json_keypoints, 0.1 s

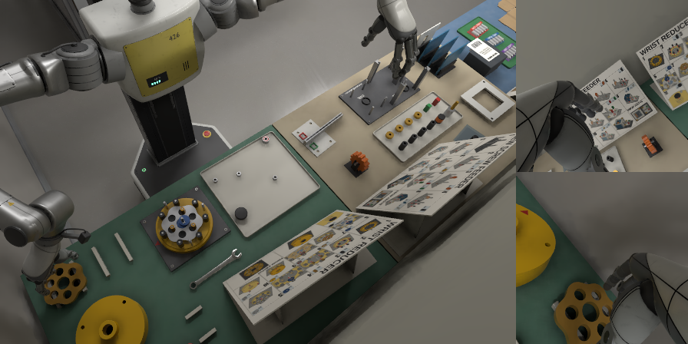R 477 -555 66, 1 -1 -100, 37 -93 1, 61, tips 10 -2 134, 16 104 135, 7 47 80, -11 43 71. L 591 380 405, 0 0 -100, -100 0 0, 104, tips 9 10 133, 25 -112 135, 7 -113 135, -11 -113 131. Base. Camera 915 -279 1025, -35 31 -88, 60 80 4
{"right": {"points": [475.8, -554.2, 185.7, 461.6, -517.3, 65.3, 491.6, -592.7, 66.0], "thumb": [10.0, -1.9, 133.8], "index": [16.2, 103.5, 135.4], "middle": [6.5, 47.3, 79.9], "ring": [-10.7, 43.3, 71.3]}, "left": {"points": [591.0, 380.3, 525.2, 528.9, 380.4, 405.3, 652.6, 380.4, 405.1], "thumb": [8.8, 9.9, 133.1], "index": [24.9, -112.5, 134.8], "middle": [6.5, -112.6, 135.3], "ring": [-11.3, -113.2, 131.3]}, "base": [0.0, 0.0, 0.000]}

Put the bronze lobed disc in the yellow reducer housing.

{"right": {"points": [476.8, -554.5, 178.7, 462.5, -517.6, 58.3, 492.6, -592.9, 59.1], "thumb": [10.2, -1.9, 133.8], "index": [16.2, 102.9, 135.3], "middle": [7.0, 47.2, 79.3], "ring": [-10.7, 43.2, 70.8]}, "left": {"points": [591.2, 380.2, 525.0, 529.2, 380.3, 405.1, 652.9, 380.3, 405.0]}, "base": [0.0, -0.1, 0.000]}
